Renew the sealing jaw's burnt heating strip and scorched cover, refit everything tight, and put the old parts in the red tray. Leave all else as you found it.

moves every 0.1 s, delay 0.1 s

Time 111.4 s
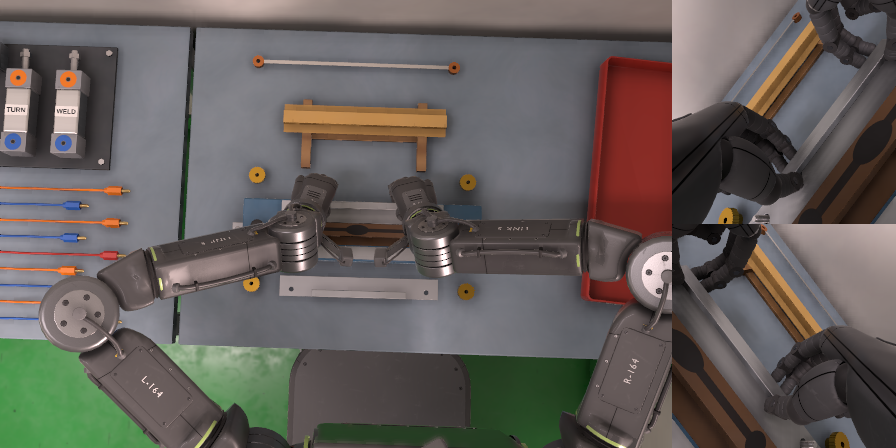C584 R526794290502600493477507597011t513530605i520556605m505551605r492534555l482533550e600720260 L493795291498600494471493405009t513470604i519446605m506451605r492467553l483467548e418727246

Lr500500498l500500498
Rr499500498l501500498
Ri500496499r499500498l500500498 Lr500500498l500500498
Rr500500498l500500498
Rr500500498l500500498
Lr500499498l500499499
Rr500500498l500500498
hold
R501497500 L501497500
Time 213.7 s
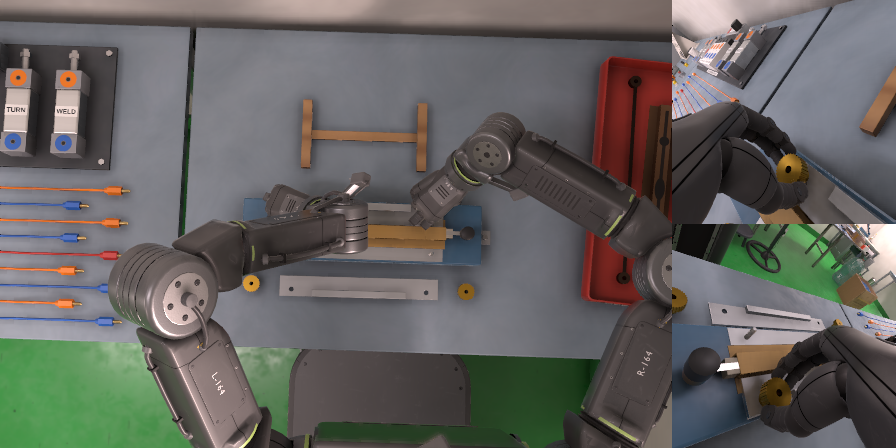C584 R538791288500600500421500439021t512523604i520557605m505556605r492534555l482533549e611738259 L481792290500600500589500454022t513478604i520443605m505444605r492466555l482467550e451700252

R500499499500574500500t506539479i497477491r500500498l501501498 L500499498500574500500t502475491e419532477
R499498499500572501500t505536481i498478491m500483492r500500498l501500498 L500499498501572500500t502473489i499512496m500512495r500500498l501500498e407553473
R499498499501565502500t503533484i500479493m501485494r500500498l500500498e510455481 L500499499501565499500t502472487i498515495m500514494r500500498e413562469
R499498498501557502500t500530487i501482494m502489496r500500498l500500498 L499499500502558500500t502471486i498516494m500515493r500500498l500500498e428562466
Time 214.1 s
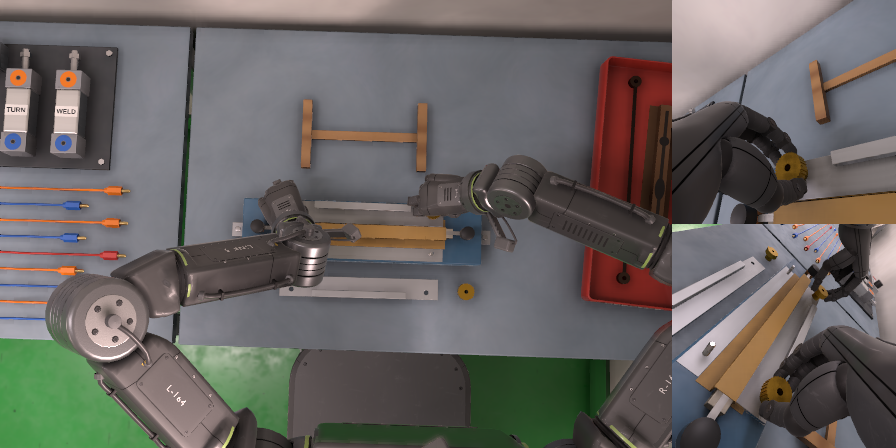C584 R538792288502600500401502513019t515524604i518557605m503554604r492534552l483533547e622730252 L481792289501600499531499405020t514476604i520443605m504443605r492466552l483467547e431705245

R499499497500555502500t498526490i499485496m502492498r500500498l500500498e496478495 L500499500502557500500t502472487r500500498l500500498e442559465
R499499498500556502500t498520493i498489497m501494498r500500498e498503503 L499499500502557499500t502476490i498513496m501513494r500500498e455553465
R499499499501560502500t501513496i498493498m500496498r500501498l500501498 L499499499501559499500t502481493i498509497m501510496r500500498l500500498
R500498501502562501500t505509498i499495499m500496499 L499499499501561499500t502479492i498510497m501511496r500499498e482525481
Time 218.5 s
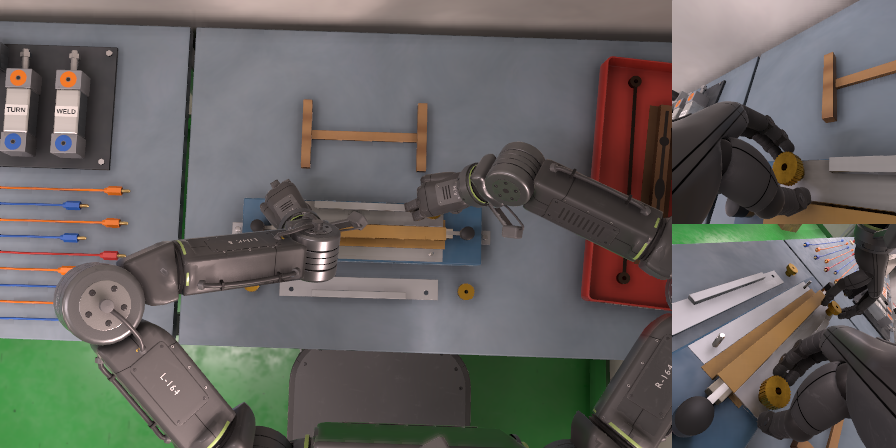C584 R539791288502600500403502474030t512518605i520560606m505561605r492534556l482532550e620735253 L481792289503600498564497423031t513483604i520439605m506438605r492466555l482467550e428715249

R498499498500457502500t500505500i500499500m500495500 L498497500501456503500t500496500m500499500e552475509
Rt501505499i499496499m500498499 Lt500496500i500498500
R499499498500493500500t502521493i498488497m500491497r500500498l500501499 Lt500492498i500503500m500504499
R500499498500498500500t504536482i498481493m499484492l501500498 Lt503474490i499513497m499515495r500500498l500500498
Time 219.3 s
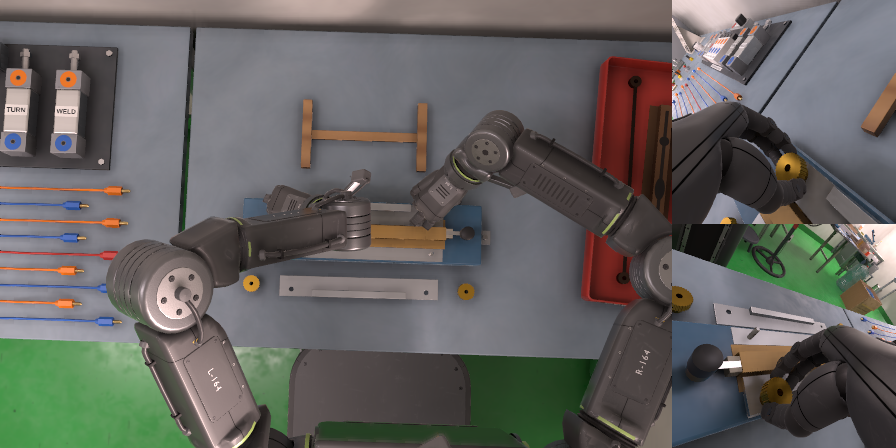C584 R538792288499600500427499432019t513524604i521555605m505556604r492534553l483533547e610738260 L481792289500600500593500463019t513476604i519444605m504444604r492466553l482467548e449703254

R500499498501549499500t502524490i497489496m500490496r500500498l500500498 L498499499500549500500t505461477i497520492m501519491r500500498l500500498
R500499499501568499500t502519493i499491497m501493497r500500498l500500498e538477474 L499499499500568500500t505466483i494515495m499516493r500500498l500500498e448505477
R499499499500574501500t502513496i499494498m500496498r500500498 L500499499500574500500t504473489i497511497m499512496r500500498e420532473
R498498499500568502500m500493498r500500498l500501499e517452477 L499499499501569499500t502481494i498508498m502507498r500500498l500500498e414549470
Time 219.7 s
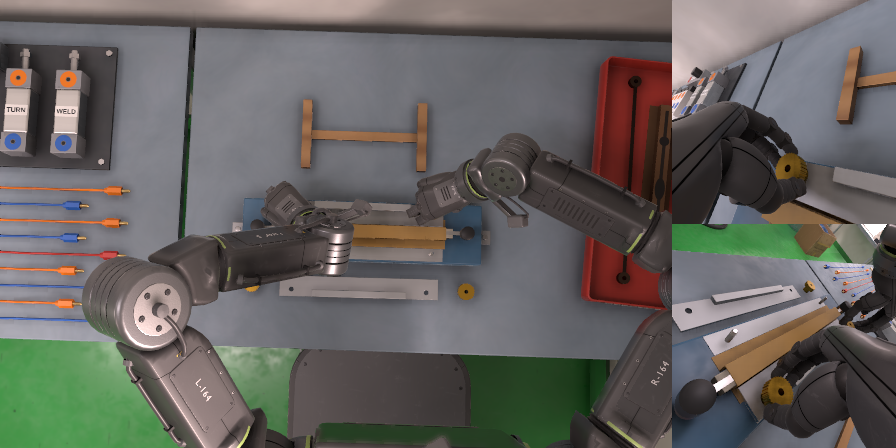C584 R539792288502600501403502478021t511524604i521557605m506558605r492533550l482533545e618735255 L481792289500600499562499421019t513476604i520444605m503445604r492466551l482467545e443700249

R498499499500559503500t503517494i498490497m499491497r500501498l500501499e498441483 L499499499501559499500t500488496i499506498m502505498r500500498e423556469
R500499499500551502500t504527489i498487496m500488496e485442488 L499499500501552500500t500491498i499504499m501504499r500499498l500499498e438555469
R500499498500548501500t505533485i498486495m499488495l500501499e487464494 L500500500501549500500t500493498i499503499m501503499l500499499e450552469
R500499498500549501500m500488495r500501499e498498501 L500499500501550500500t501490497i499505499m501505498r499499499e460548470
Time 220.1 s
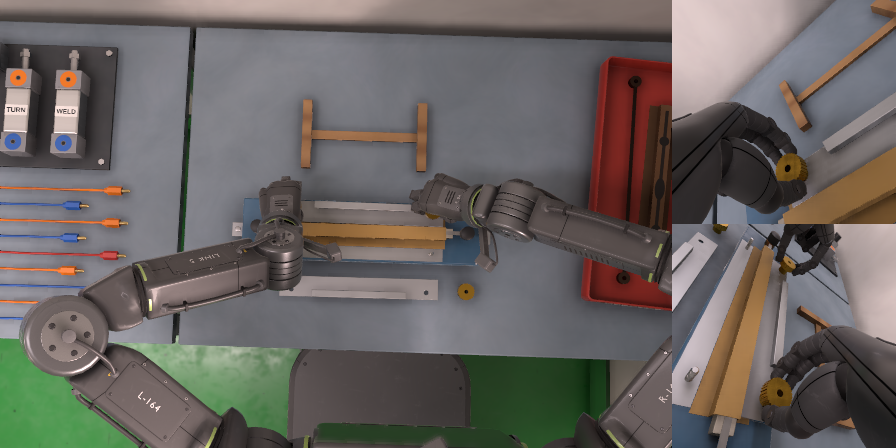C584 R538792288501600499410501544020t512523604i521555604m505556604r492534548l482534544e620718249 L481792289500600499499499400021t512477604i520443605m505443605r492466548l482466543e418716240

R500498499501551501500t505534484i497484495m499485494e502519507 L500500499501551499500t501484495i499507498m500507497r499499499l500499500
R500498501502555501500t507533485l500501500 L500500499501554499500t502479493i498510498m500510497e481523480
R500498501502559501500t508531486m500484494r499501499 L500499499502558499500t503472489i498513496m500513495e489518488
R500498501502563501500t506528488i497485495m501486495e462497522 L500499500502562499500t504468485i497516494m500516493r500499500e495523499
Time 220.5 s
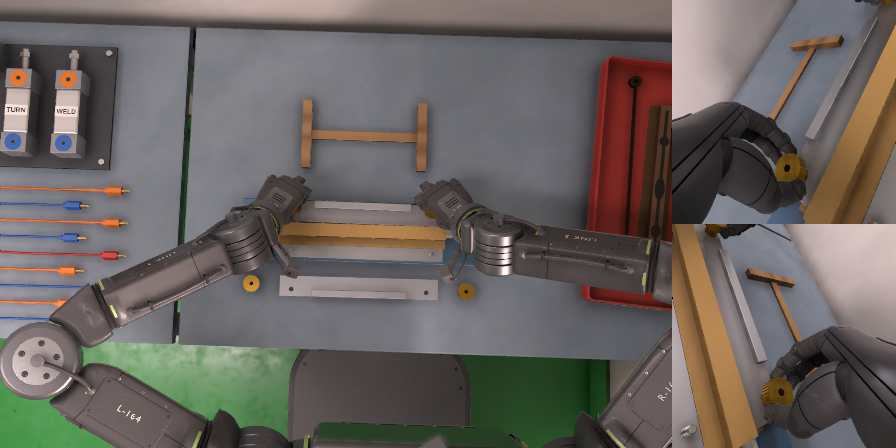C584 R538792287501600499448502586019t511524604i521556605m504556604r492535547l482535543e619719250 L480792289500600498443499418020t512476604i520444605m505443605r491465547l482465543e407728231

R499499500501566500500t504524491i498487496m501489496e442476520 L500499500501566499500t505466483i497518493m500518492
R499499500501569500500t503519493i498490497m500492497r500501500e421456514 L500499500501569499500t504468485i498516494m500516493
R500499500500573499500t504516495i498492498m500493498e408450505 L501499499501574498500t503470487m500515494
R501499500501576498500t505514496i498493498m500494498e404455497 L501499499500576498500t502473488i498515495m500514494
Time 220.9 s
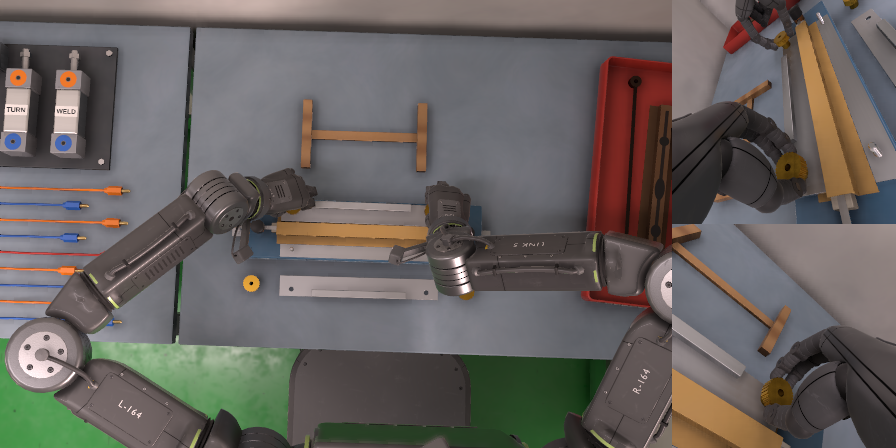C584 R538792288499600499519502598020t511523604i521555605m505557605r491536547l482535543e604713256 L480792290499600499403499476020t513475604i520443605m505443605r491464547l482465543e407735232

R501499499501573498500t505516496m500493498e414468492 L502499498500573498500t502476490i497513496m500512495r500500499
R501498499501567498500t504520493i498491497m500491497 L502499498500567499500t502479492i497511497m500511496e538494541
R500498499500558499500t503516495i499493498m500494498e455501500 L502499498500558499500t502486496i498508498m500508498e540479536
R500499499500539500500t501505499i500498500m500498500 L502498498500539500500t501495499i500502499m500503499r500500501e532476525
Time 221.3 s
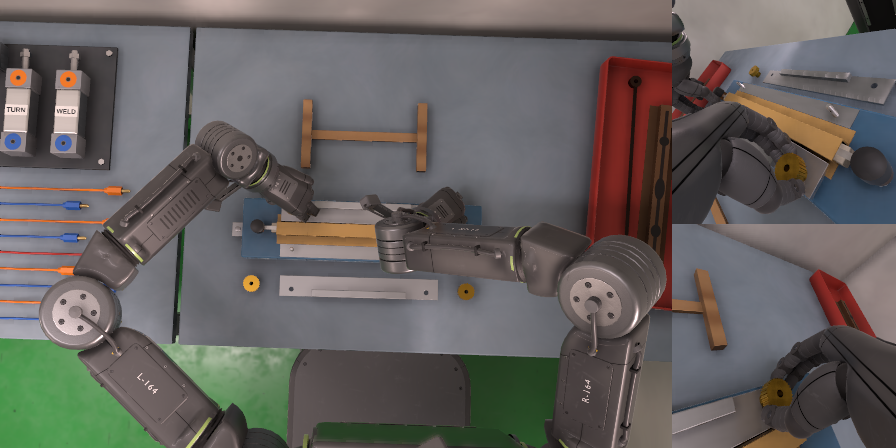C584 R538792288500600500584500555021t512522604i520555605m505556605r491536547l482535543e576702254 L480792290501600500415501553020t511476604i520444605m506443605r492464547l482465543e416736245

R500499498500521500500t500499500i500501500m500501500 Lt501500500i501499500m500499500
R500499498t501499500i500502500m500502500 Lt500500499i501498500m500498500
Rt501498500i500503500m500502500 Lt500500499i500497500m500497500
Rt501498500i500503500m500502500 Lt500500499i500497500m500497500
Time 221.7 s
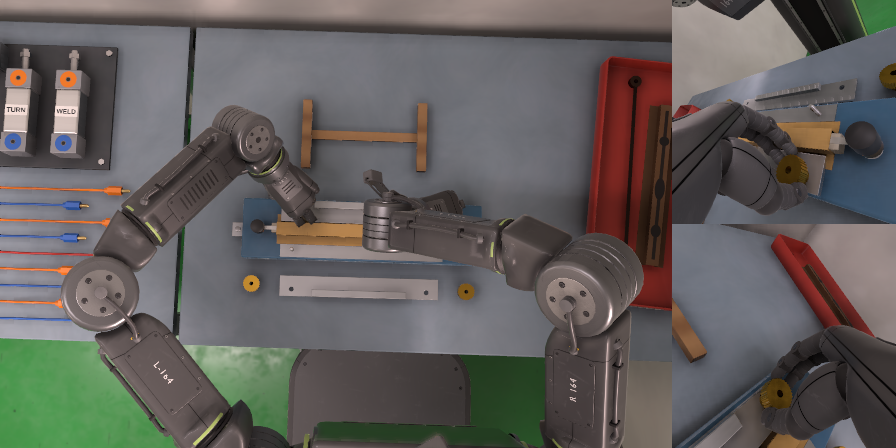C584 R538792288500600500595500531025t511520604i520557605m505558605r491536547l482535543e570703255 L480792289501600500431501573025t512479604i521442605m505441605r492464548l482465543e423730251

Rt501495500i500505500m500505500r500500501l500500501 Lt501506500i500494500m500494500r500501501l500500501
Rm500505500r500498503l500498502 Lt501506500i500496500m500496500r500501504l500502502
Rm500503500r500498506l501498505 Lm500499500l501503503
Rr500499504l500499503 Lt500501500i499500500l500501504
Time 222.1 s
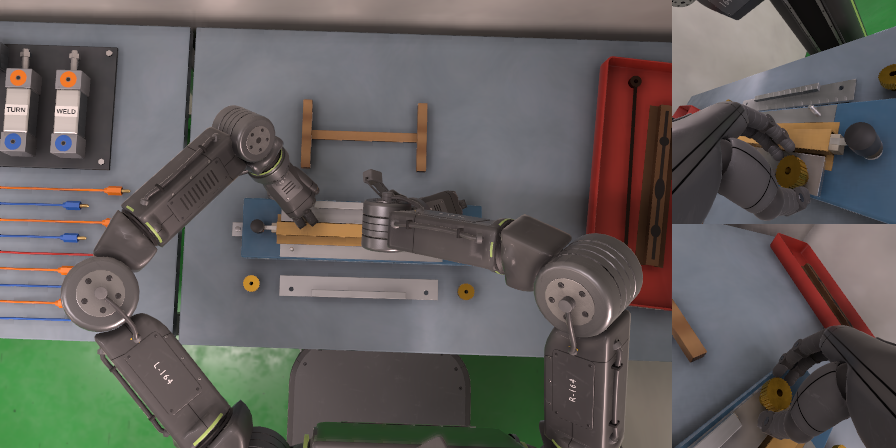C584 R538792288500600500595500531034t512516604i520562605m505563605r492535549l481534545e570703255 L480792289501600500431501573035t513484604i521437605m505436605r492465550l482466545e424730251

Lr500500502l500500503
R501499499r500500502l500500501 Ll500500502
R501499499500494500500 L501499499500495500500r500500502
R501498499500473500500e509490495 L501499499500473500500l500500501e485498486
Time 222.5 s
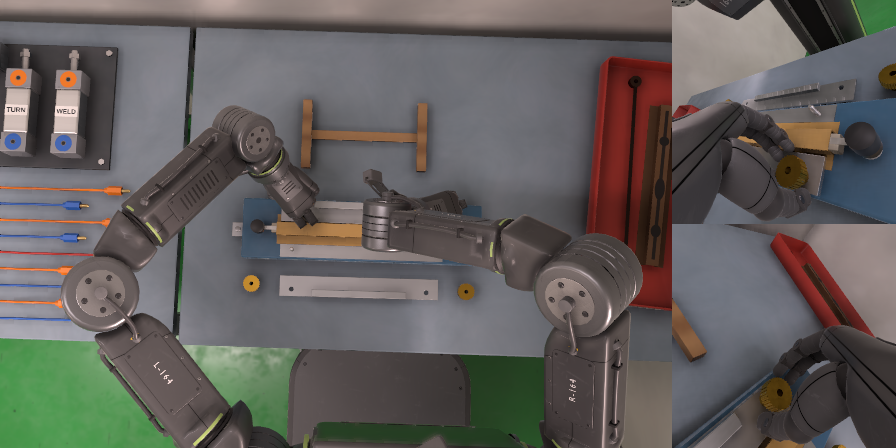C584 R538792288500600500595500531035t512515604i520563605m505563605r492534553l481533548e570703255 L480792289501600500431501573035t513485604i520437605m505437605r492465553l482467548e424730251

R501497499500449500500r500500502l500500501 L500498499500449500500l500500501
R501497498500432500500l500500501e542488493 L500497499500432500500r500500501l501500501e460502459
R500498497500425500500e564503498 L500498498500425500500l501500501
R500499498500425501500l501500501 L502498499500425499500r500501501e467502458
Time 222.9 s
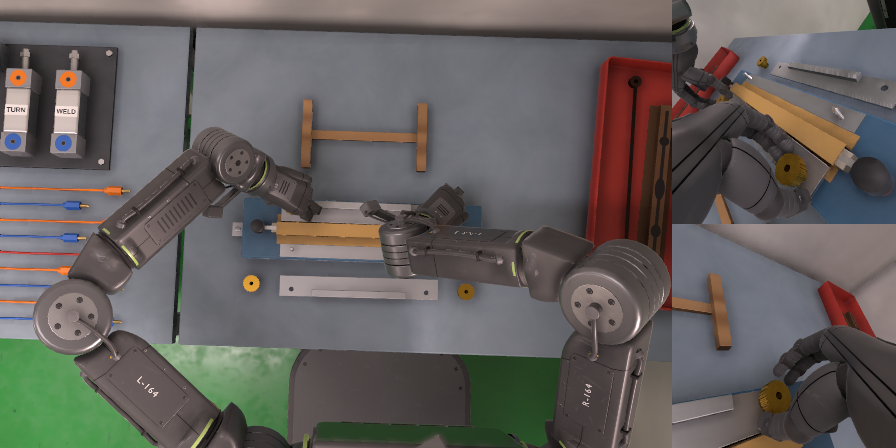C584 R538791288500600500565500576035t513515604i520563605m505563605r492534555l481533549e576699253 L480792289499600500404499527035t513485604i520437605m505437605r492465554l482467549e416730244

R501500499500428501500e577521497 L503498499500427499500
R501499498501432501500e576529494 L503498499501432498500e484493473
R501499498501435501500e574537492 L503498498501436498500e490501483
R502499499501438501500e564537489 L503497498501439498500e493514493
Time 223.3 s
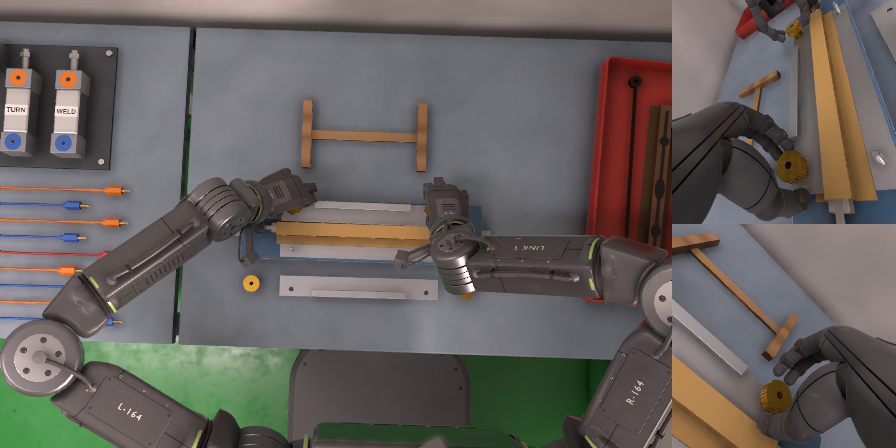C584 R538791288500600499490501599035t513515604i520563605m505563605r492534556l482533550e599704252 L480792289498600499414498448035t513485604i520437605m505437605r492466555l482467550e407728232

R502500500501442501500e549530489 L502497500502442498500e498518503
R502500500501445501500 L501497501502444499500
R502499501501447501500e518511493 L500497502502445499500
R501498502501449501500e520528499 L501498501502447500500e521492530
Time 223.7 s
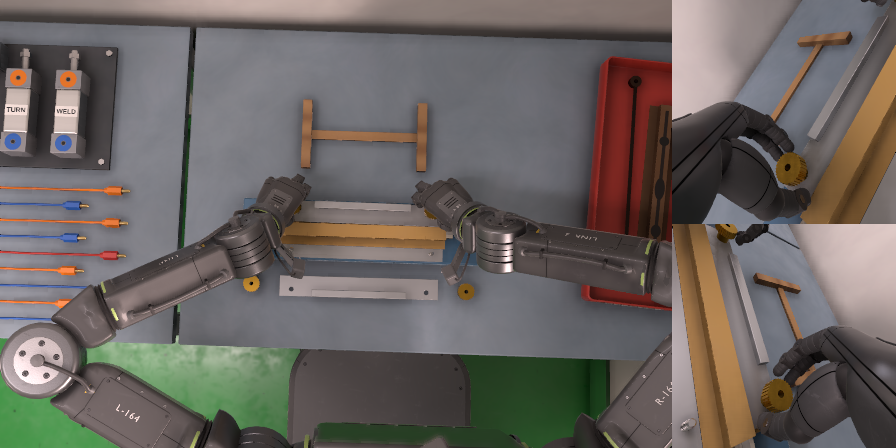C584 R538791287502600499430502572035t513515604i520563605m505563605r492534556l482533550e616713249 L480792289500600499463499407035t513485604i520437605m505437605r492466555l482467550e406732231

R500498502501450502500e523553505 L501499500501449500500e529483534
R501499501500449502500e518564509 L502499500501448500500e539469538
R502500500500441502500 L502500500500441501500e558445541
R502500499500432501500t500502500i500498500m500497500 L500499500499432501500t500498500i500502500m500502500e581427539
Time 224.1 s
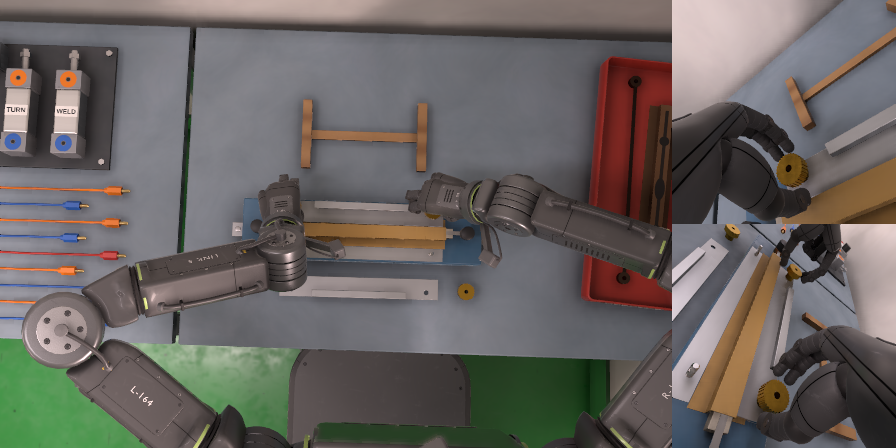C584 R538791288502600500403502523035t513515604i520563605m505563605r492534556l482533550e623725250 L481792289502600499521499402035t513485604i520437605m505437605r492466555l482467550e414728241

R500500498500424502500t500505500i500495500m500495500 L498499500500425502500t500496500i500504500m500504500e595426533
R499500497499425502500m500495500e456519529 L497498500500425503500m500504500e592441523
R498500498499445502500t500504500i500495500m500495500 L497498500501444503500t500497500i500504500m500500501e569462513
R498499498500469501500t500504500i499501500m501500500 L498497499501468502500t500497500i500504500m500499500e543479505
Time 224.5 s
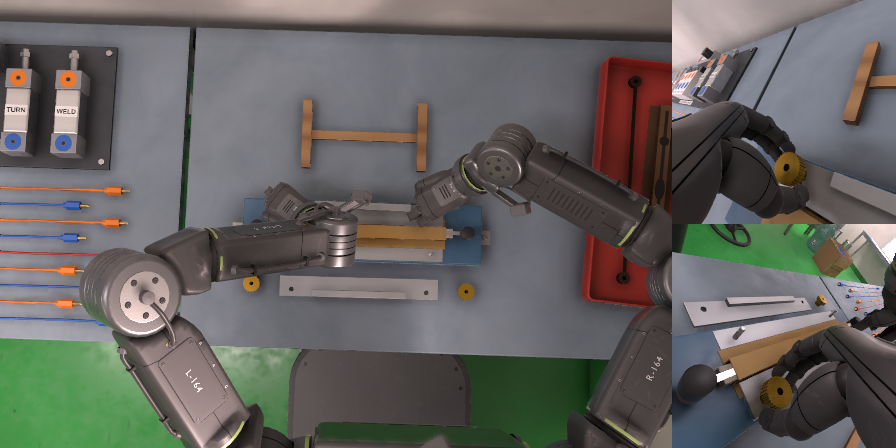C584 R539792288501600500416501446027t513519604i520559605m505559605r492534556l482533550e616738257 L481792289501600499584498446028t513481604i520441605m505441605r492466555l482467550e439707252

Rm500501500 Lt500497501m500498500e523487500
R500499498500500500500t500507499i499495499m500496499 L500498499500500501500i500503501e514488497
R500500499500524500500t503526491i499485496m499485495r500500498l500500499 L500499499500523500500t500493499i500503500m500505499e501486490
R500500499500549500500t506541478i498477492m499478490l500500498 L499499499500548500500t502480493i499509497m499512496r500500498l500500498
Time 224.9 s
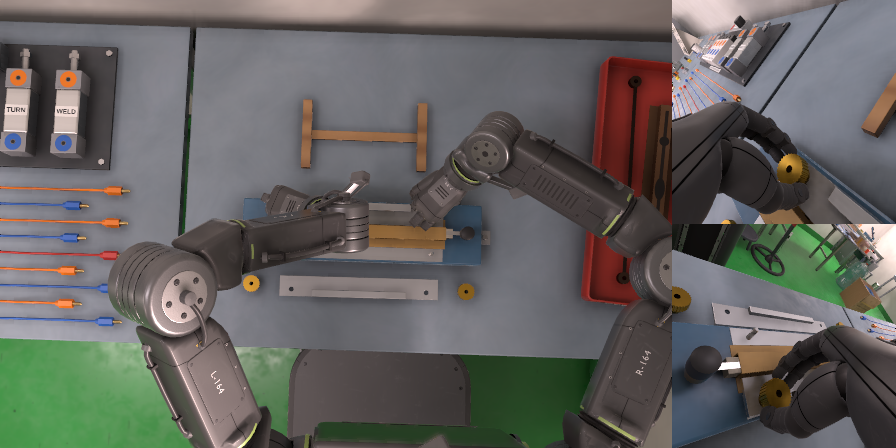C584 R538792288500600500425500434023t512521604i520557605m505557605r492534556l482533550e610739260 L481792289500600500592500460026t513480605i520443606m505439605r492466555l482467550e450700253

R500499499501568500500t507544473i497476490m499478488r500500497 L500500498500567500500t502478492i498511496m499512496e442512480
R500499499500574500500t507542476m499478489l501500498 L500499498500575500500t502475491i498511496m500509497r500500497e413540476
R499499499500570501500t506537480i495479492m499480490r500500498l501500498 L500499498501571500500t501473489i498514495m500511496l501500498e406558472
R499498499500563502500t505531485i495482494m501483493r500500498 L499499499501563499500t501470486i498518493m500514494r500500498e416563467
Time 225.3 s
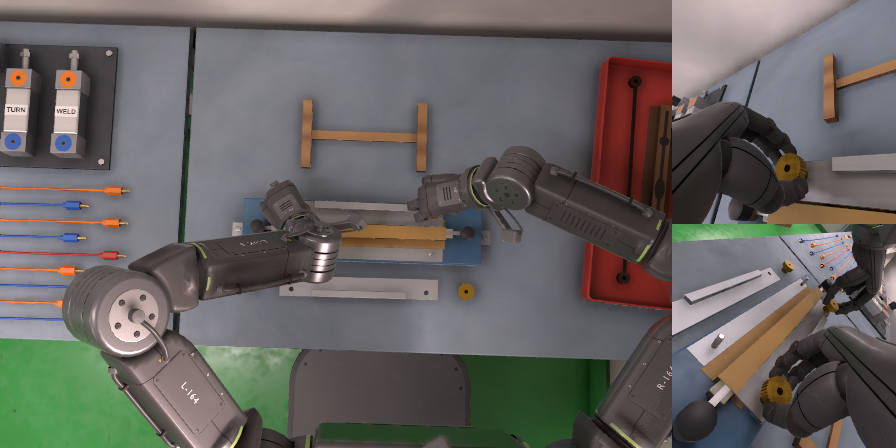C584 R539792288502600500400502499018t513524604i522555605m503555605r492534553l482533547e621733253 L481792289500600499544498410020t514476604i520443605m505443604r492466553l482467548e437702247

R500499498500556502500t502526489i497486495m502488495r500500498l500500498e495457489 L499499499502557499500t502468484i498519493m500516493r500500498l501500498e432561465
R500499497500555502500t500519494i498490498m502493498r500500498e497485497 L499499500502557500500t502467483i497520492m500517492r500500498l500500498e445558464
R500499497500557501500t499514496i499492498m500495498r500500498l500500498e498509505 L499499500502558500500t502469484i497518493m500516493r500500498e459550467
R500499499501561501500t500508498i498495499m500495499r500500498 L499499499501560500500t501476490i498514496m500512496r500500498l500500498
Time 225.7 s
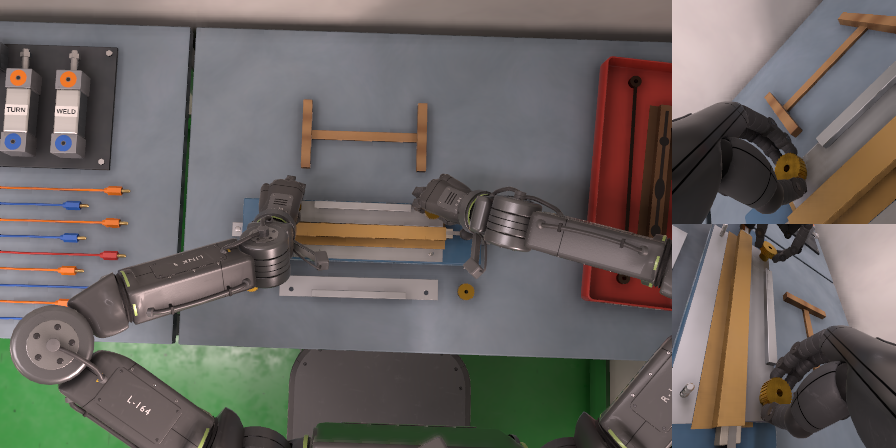C584 R538792288502600498420502560020t512523604i520556605m505556605r492534550l482533545e622720249 L481792289500600499478499402019t514476604i520444605m505443604r492466550l483467545e413721237

R500499500502563501500t503506499i499496499m500495499r500501498l500501499e478508518 L499499500501561499500t501478491i498513496m500511496r500500498l500499498e485523484
R500499500502564501500i499495499e463494522 L499498500501563499500t501476490i498514495r500499498e493523495
R499499499501566500500t503512497i498492498m500492497e444473522 L500499500501565498500t501477490
R499499499501569500500t503519494i498489497m500490496r500501499e424454517 L500499500501569498500t500478492l500499499
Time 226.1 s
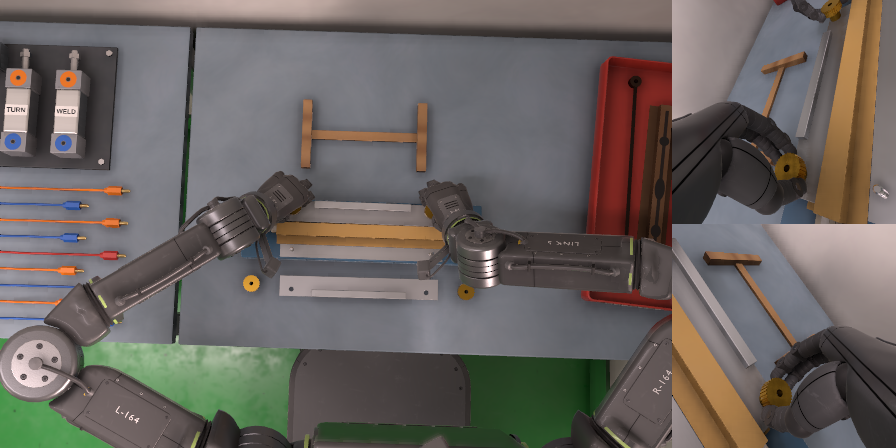C584 R538792288500600499477501597022t512522604i520556605m505556606r492535548l482534544e617723253 L480792289498600499421498439020t514476604i520444605m504443604r492466548l482466543e406731230

R500500499501573499500i498490497e408442507 L500499500500573498500t500477491r499499499
R501500499501576498500t504520494i498490497m500490496l500501499e400445497 L501499500500576498500t501475489i498515495m500512495
R501499499501574498500i498489497m500489496e407459491 L501499499500573498500t501474489r500499500l500499500
R501499499501568498500t503521493e428480494 L502498499499568498500t501472487i497517494m500514494r500499500e537501543
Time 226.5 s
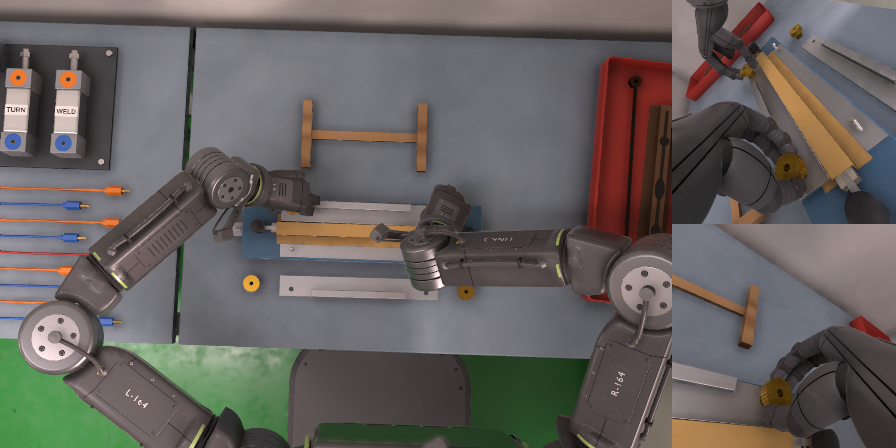C584 R538792288499600499555502584021t512522604i520556605m505556605r492536547l482535543e591707256 L480792289499600501401499515020t514476603i521444605m504443604r491465547l482465542e410736238

R500499499500561499500t502517495i499491497m500492497e449497499 L502499499499560499500t501476490i497514495m500512495e542482538
R500499499500543499500t501507498i500497499m500497499 L502498499499543500500t501491498i499505499m500505499e535477529
Rt501500500i500501500m500501500 L502498499500524500500t501500500i501499500m500499500r500501500l500501500
R500499498499510500500t502499500i500502500m500501500 Lt501501500i501498500
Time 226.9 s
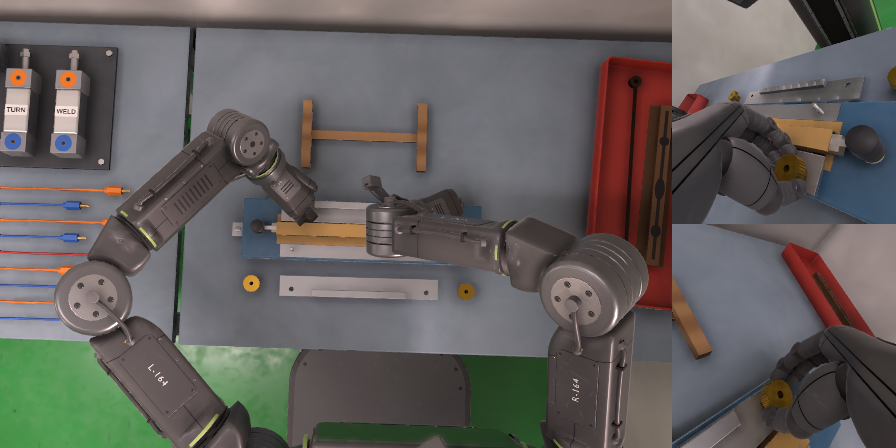C584 R538792288500600501593500536022t511521604i520555605m505556605r492536547l482535543e572702255 L480792290501600500428501570021t513477604i520444605m504443604r492464547l482465543e421733250

Rt502499500i500503500m500502500 Lt500501500i500498500m500498500
Rt502499500i500503500m500502500 Lt500501499i500497500m500497500
Rt501496500i499505500m500505500r500500501l500499501 Lt499504499i500495500m500495500r500500501l500500501
Rt500496500i499505500m500505500l500500502 Lt499506500i500496500r500501503l500500502
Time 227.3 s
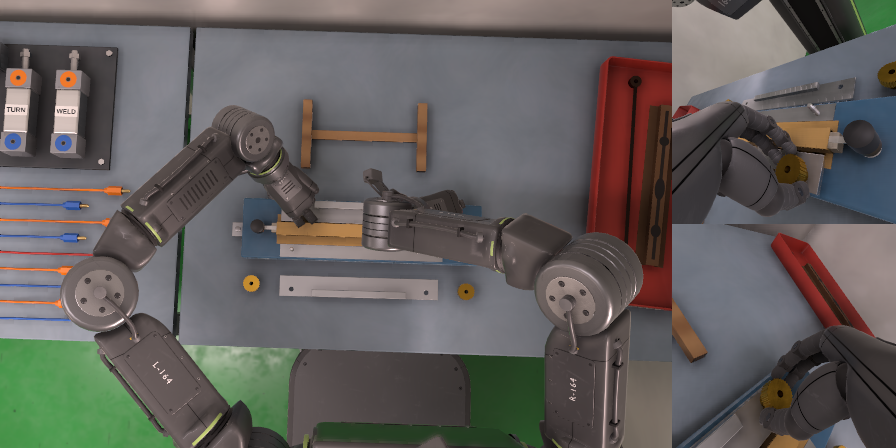C584 R538792288500600500595500531027t512519604i520559605m505559605r492536547l482535543e570703255 L480792289501600500432501573026t514480604i521441605m504440604r492465547l481466543e423731251

Rr500498505l500499503 Lt499504501m501498501l501501503
Rm500501500r500499504l501498505 Li499499501r500501505l501501505
Ll500500503
Rr500500502l500500502 Li499500500l500500503
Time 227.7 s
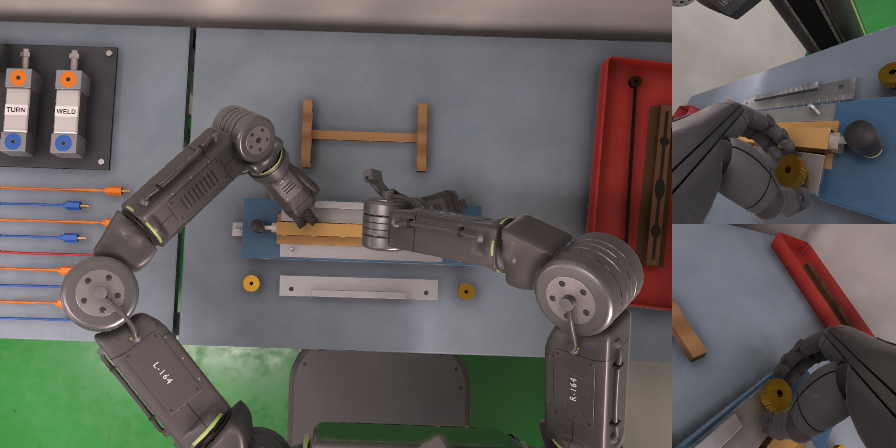C584 R538792288500600500595500531035t512516604i519563605m505563605r492534552l482533547e570703255 L480792289501600500432501573035t513484604i520437605m505437605r492466552l482467547e423731251

Rl500500502 Lr500500502
Rr500500502
Lr500500502l500500501
Rr500500502
Ll501501501
R501499499501489500500 L501499499500489500500
R501498499501465500500e512487492 L501498499500466501500e481496482
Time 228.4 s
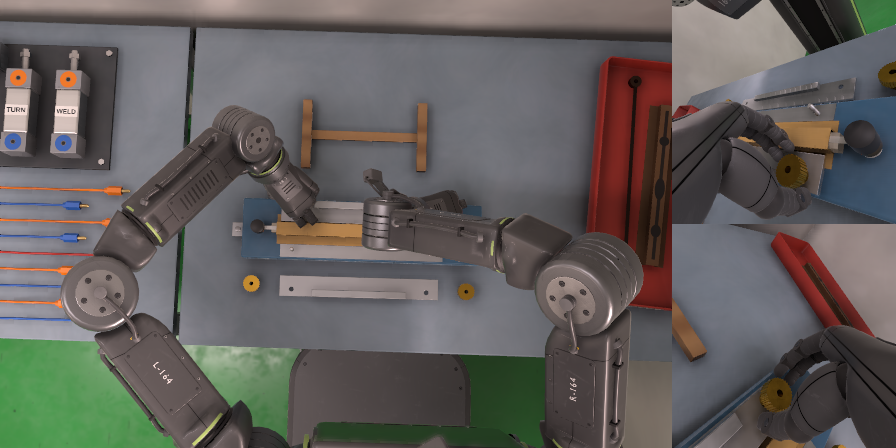C584 R538792288500600500595500531035t512516604i519563605m505563605r492534555l482533550e570703255 L480792289501600500432501573034t513484604i520437605m505437605r492467555l482467550e423731251

R501497499500443500500 L500497498500443501500
R501497497500428500500e549492494 L500497498500428500500
R501498497500425500500e567506499 L501497498500424499500e462500455
R500499498500426501500e575515499 L502498499500426498500e469501459
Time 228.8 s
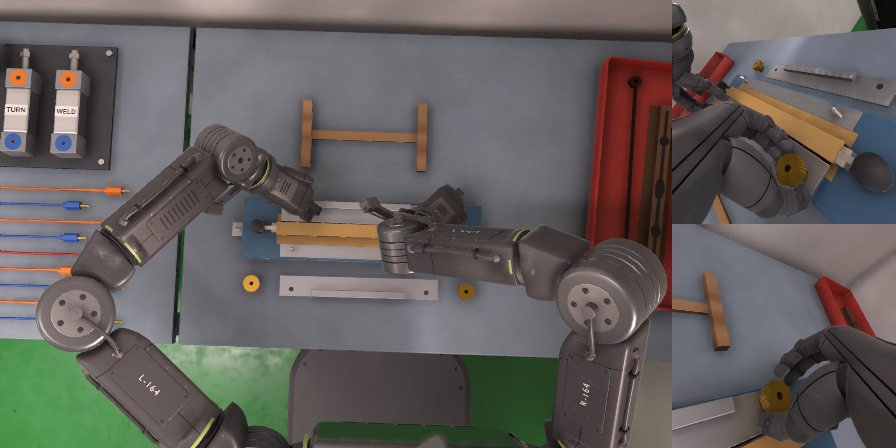C584 R538791288500600499568500573035t512516604i519563605m505563605r492534555l482533550e577699253 L480792289499600500405499531034t513484604i520437605m505437605r492467555l483467550e415729243

R501499499501429501500e576523495 L503498499500429498500
R501499499501433501500e574530492 L503498499501433498500e486497476
R501499498501436501500e570536490 L503497497501437498500e491506486
R502499499501440501500e560537489 L503497498501440498500e494518496
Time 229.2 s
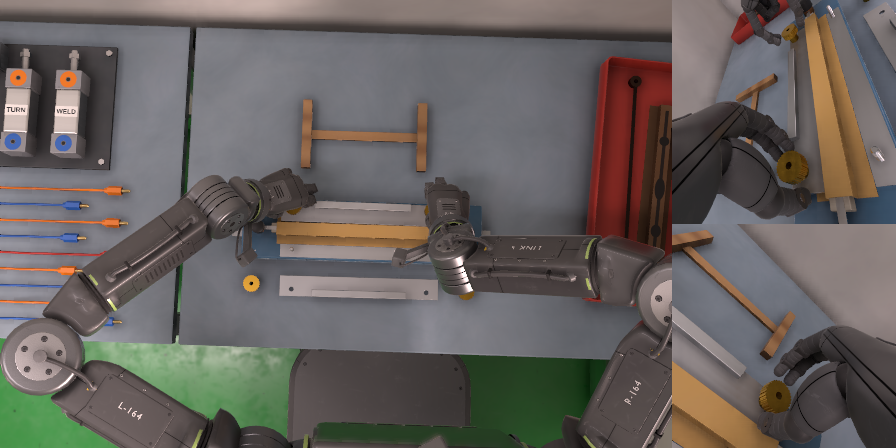C584 R538791288500600499493501600035t512516604i519563605m505563605r492534555l482533550e601704252 L480792289498600499413498451034t513484604i520437605m505437605r492467555l483467550e407728231

R502500500501443501500e544527489 L501497500501442499500
R502500500501445501500 L500498502502444499500
R501499501501447501500e518514495 L500498502502446499500
R500498502501450502500e521535501 L501498501502448500500
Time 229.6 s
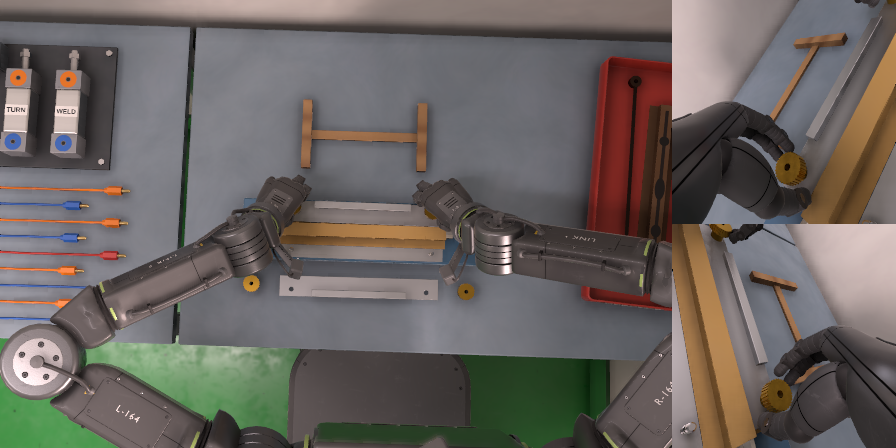C584 R538792287501600499433502574035t512516604i519563605m505563605r492534555l482533550e617713249 L480792289500600498460498408034t513484604i520437605m505437605r492467555l483467550e406732231

R500498502501451502500e523558506 L501498501501449500500e532482536
R501499501500447502500 L502499500500446501500e543465540
R503500500500438501500 L502500500499438501500e566439542
R501500499500429501500t500504500i501496500m500495500 L500500500500429502500t500496500i500504500m500505500e587425539
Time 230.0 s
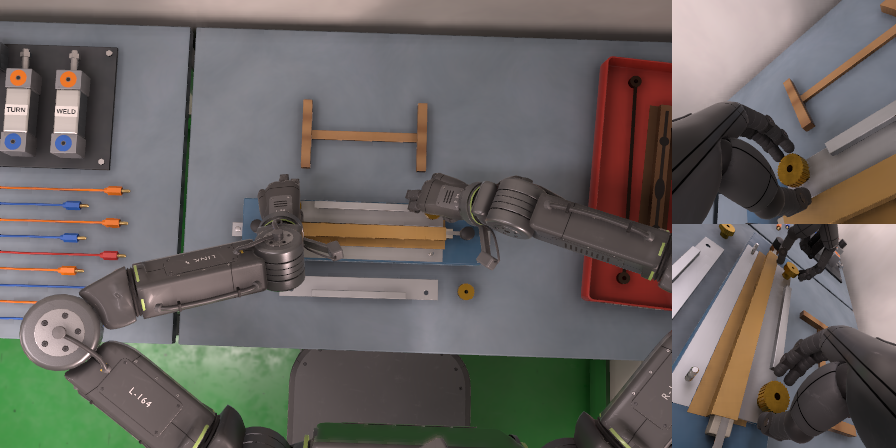C584 R538791288502600500404502526035t512516604i519563605m505563605r492534555l482533550e623727250 L481791289502600499518499402034t513484604i520437605m505437605r492467555l483467550e415727242

R500500498500423502500t500505500i501495500 L497500500500423503500t500495500e597430531
R499500498499430503500i500495500m500495500e457517527 L496498500501429503500i500504500m500501500e587447519
R499500498499452502500t500504500i500495500m500495500 L497497500501452502500t500496500i500504500e561467509
R499499498500475501500t500504500i499500500m501500500 L499497499501475501500t500496500i500499500m500498500
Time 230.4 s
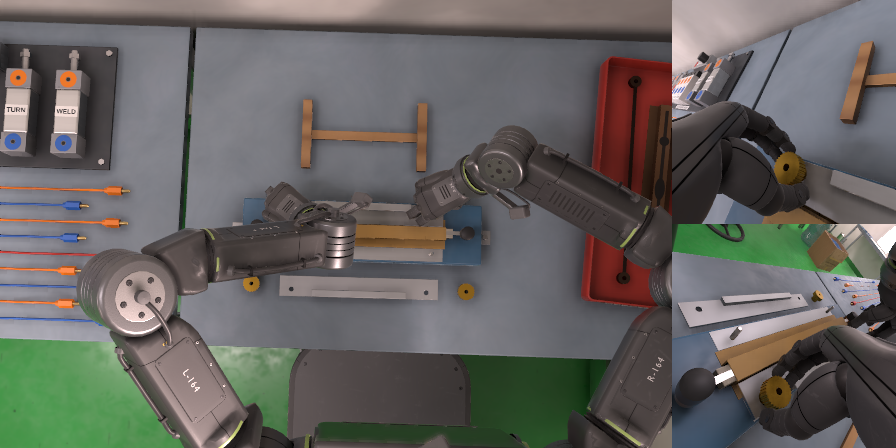C584 R539792288501600500414501449027t512520604i520560605m505559606r492534555l482533550e614738257 L481792289501600499582498443027t513480604i520441605m505441606r492467555l483467550e441706253

Rt501508498i499496499m500496498 Lt500496499i500502500m500504499e520489500
R500499498501507500500t503525491i498488496m500488494r500500498l500500498 L500499499500506501500t502479493i499510497m500512496r500499498l500500498e512487495
R500500499500532499500t504534485i498483494m499483492 L499499500500531501500t503473490i499514496m500514495r500500497e497485487
R500499499500555499500t504531486m499484493r500500497l501500498 L499499499500555500500t502476491i499512496e468494481
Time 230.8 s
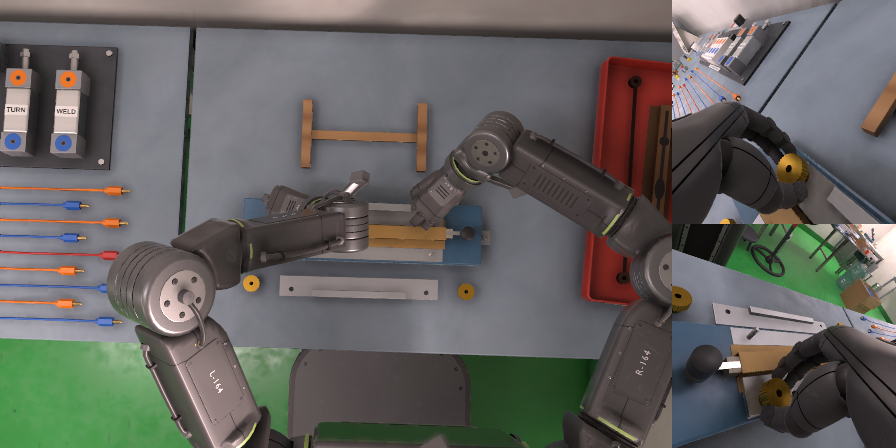C584 R538792288500600500426500433022t513522604i519557605m505557605r492534555l482533549e610738260 L481792289501600500592499461022t513478604i520443605m505443605r492466555l482467550e450700253

R500499499500571500500t504533484i498483494m499483493l501501498 L500499498500571500500t503471488i498513496m499512495r500500498l501500498e431520479
R499499499501574501500t505535483i498481494m500481492r500500498e531468473 L500499499500574500500t504468485i497514495m499513494r500500498e409545475
R499499499501568502500t505536481i498480492r500500498l500500498 L500499499501568500500t504467484i497516494m499514494r500500498l501500498e409560471
R499498499501560502500t505534482i497480493r500500498l500500498 L499498499502561499500t504467483i498518493m500516493r500500498l500500498e422562466
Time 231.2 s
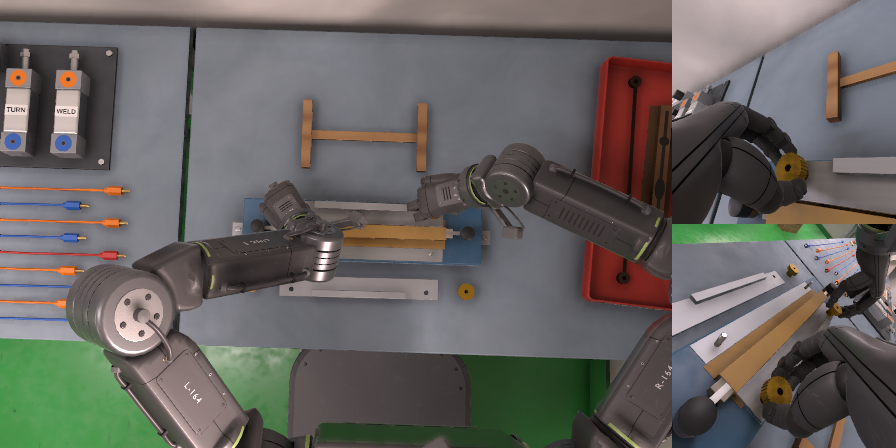C584 R539792288502600500400502495019t512524604i520557605m503555604r492534552l483534547e621731252 L481792289500600498547498412020t513476604i520443605m504444604r492466552l483467547e434703247

R499499498500555502500t504530486i497485495m500486494r500500498e495466492 L499498500502557499500t504466482i498519493m501517493r500500498l500500498e436560464
R499499497499555502500t503525490i497488496m500489496r499500498l500500498e498495500 L499498500502557499500t503468484i498518493m501516493r500500498l500500498e449556464
R499499499500558502500t502520493i498491497m501492497r499500498 L499499500501559500500t503473488i498515495m501513495r500500498e465545470
R500498500501562502500t503515496i498493499m501493498r500501498l500501499 L500499499501561500500t502479492i498511497m500510496l500499499
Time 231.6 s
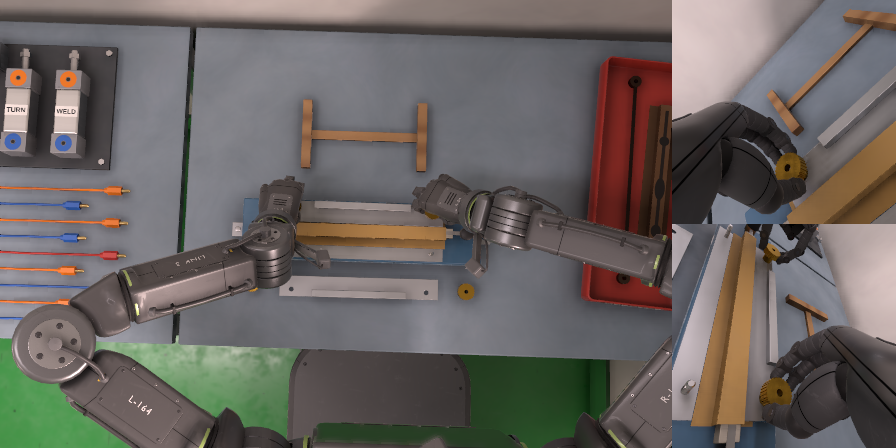C584 R538792288502600499418502557019t511523604i521555605m504555605r492534550l482534545e622720249 L481792289500600499481499402019t513476604i520444605m505443604r492467550l483467545e411723236

R500498500502564501500t505513497i498494499m501493498l500501499 L500498500502562499500r500499499l500499499e488522488
R499499500502565501500t505513497r500501499e458491523 L500498500502563498500e495523499
R499499499501567500500t504512497r500501499l500501499e438470521 L500499500501566498500
R499499499501570499500t504515496e419452515 L501499500501570498500
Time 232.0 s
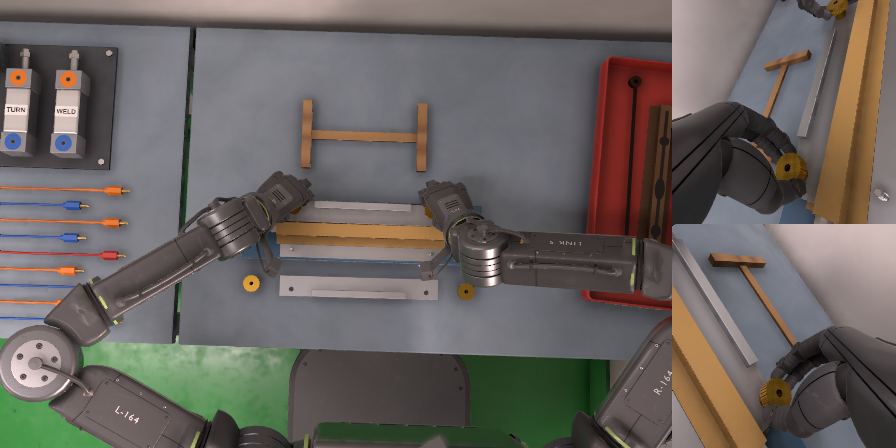C584 R538792288500600499474501597021t511522604i520556605m505556605r492535548l482535543e615722254 L480792289499600499423498436020t513476604i520443605m505443604r492466548l482466543e405732230

R500499499500574498500t504517495i499493498m500492497e404442504 L501499499501574498500t502476490i498514495m500512495r499499499l500499500
R501499499500576498500t505520493i499491497m500491496e401448495 L502498498501576498500t501473488i498516495m500513495
R501499499501572498500m500490496e411463491 L502498498500572498500t501471486i498518494m500514494e535504543
R501498499501566498500t506522492i498490497 L502498497500567498500t500470486m500515494r500499499l500499499e538495541
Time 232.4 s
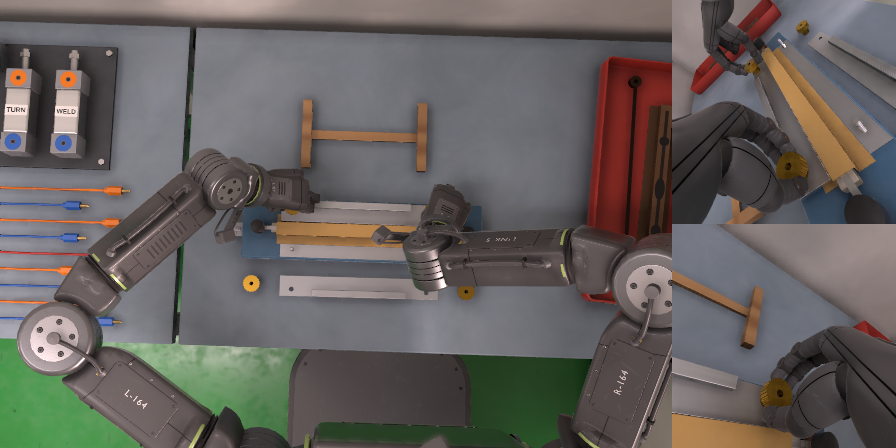C584 R538792288499600498551502586021t511523604i520555605m505556605r492536547l482535542e589706256 L480792290499600500401499510020t516476604i519442605m505443604r492465547l482466543e411736239

R500498499501556499500t504515496i499494499m500493498e455500500 L502498498500556499500t498478492i499513496m500511496r500499500e540479535
R500498498500538499500t502504500i500499500m500498500 L502498499500537500500t498495499i500502499m500503499r500500501l500501500e530477523
Rt503499500i500501500m500500499 L501498499500519500500t497501500i500498500m500499500r500501500l500501501
Rt504498500i499503500m500501499 Lt496502500i500497500m500498500
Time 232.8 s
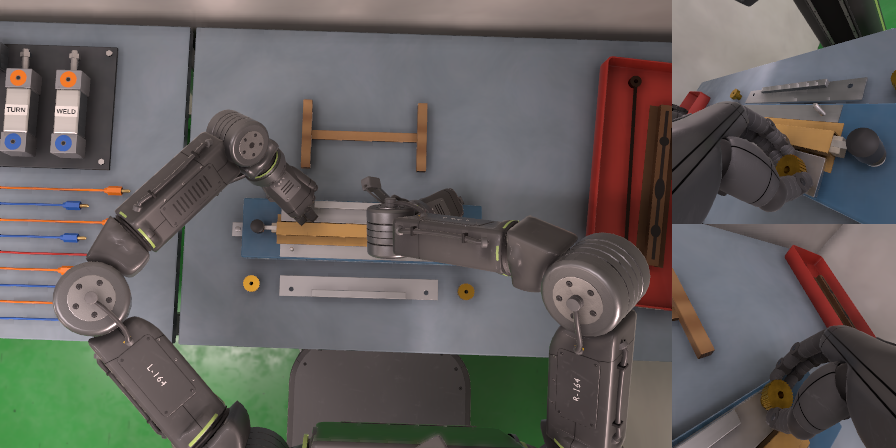C584 R538792288500600500593500537021t507522604i521555605m505557605r492536547l482535542e571702255 L480792289501600499427501568019t521475604i519444605m505444604r492465547l482465543e422732250

Rt503498500i499502500m499501499 Lt496502500i500497500m500497500
Rt501498500i500502500m499502500 L501499499501501501500t497502500i500496500m500497500
R501500499t501495500i500505500m500505500r500500501l500499501 Lt498504500i500496500m500496500
Rt502496500i500506500r500497503l500498504 Li500499500m500498500
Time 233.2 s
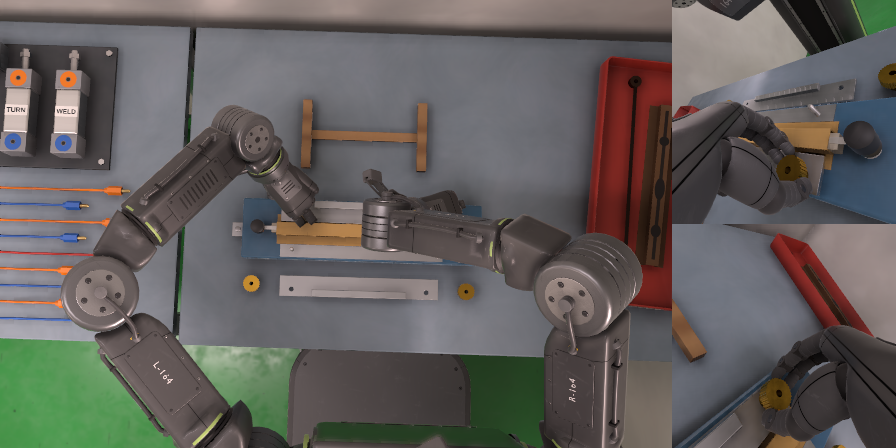C584 R538791288500600500595500531027t510520604i520558605m505559605r492536547l482535542e570703255 L480792289501600499432501573026t517479604i519440605m505440604r492465547l481466543e423731251

Ri500504500m501503500r500498505l500499503 Lt499503500r500500501
Ri500501500r500499503l501498503 Lt498503500i501500500r500502502l501501503
Rr500500502l501499504 Lt497502501i501499501m500499501r500501505
Rr500501503 Lr500500504
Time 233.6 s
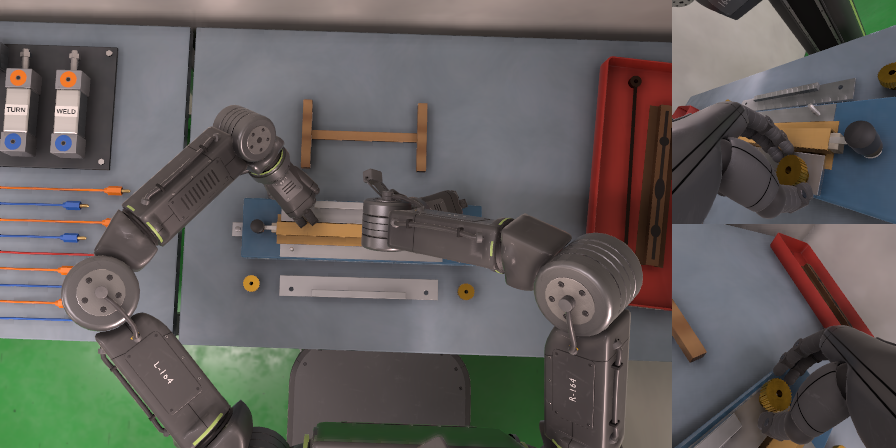C584 R538792288500600500595500531035t512516604i520563605m505563605r492534551l482533546e570703255 L480792289500600500432500573032t516483604i519438605m505438604r492466548l482466544e424731252

R501499499500493500500 L501499499500492500500t498501500r500500503l501501502
R501498499500470501500r500500503e510489494 L501498499500470500500r500499503l500501502e483497484
R501497499500447501500l500500501 L500497499500447500500r500499503l500501502
R501497498500430500500e544489493 L500497498500431500500r500500503
